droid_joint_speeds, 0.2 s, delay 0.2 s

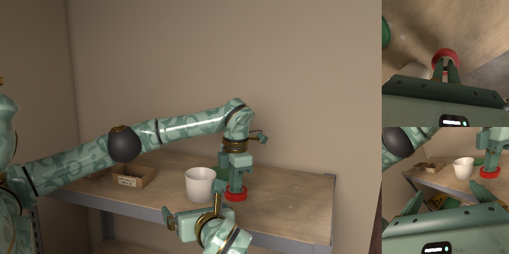R joints 52 15 -38 106 -115 68 -40, 430 83 81, 10 98 -20, 100 -10 0, 110. L joints 104 10 -89 35 -131 127 -27, 596 173 45, 3 1 -100, -13 -99 -1, 12. Torso joints 725. Camera 144 -586 513, 37 87 -31, 92 -39 0

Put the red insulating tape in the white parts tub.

[0.00, -0.01, 0.00, -0.01, 0.00, 0.00, 0.00, 0.00, 0.21, 0.63, -0.11, 0.82, 0.06, 0.30, 0.01, 0.83, 0.000]
